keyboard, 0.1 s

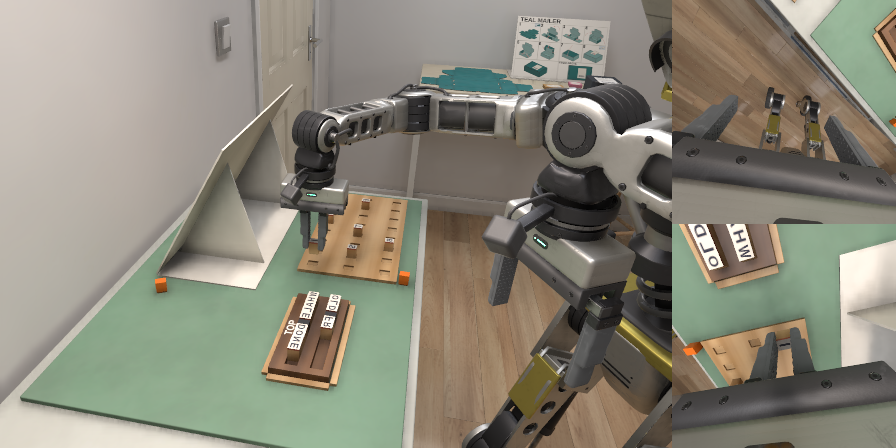R -24 485 787, 0 100 0, -98 0 19, 17. L 209 332 385, 0 100 0, -33 0 95, 110. Base. Camera 570, 2 49 87, 100 -3 0

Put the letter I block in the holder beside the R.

R> d3 s23 x17
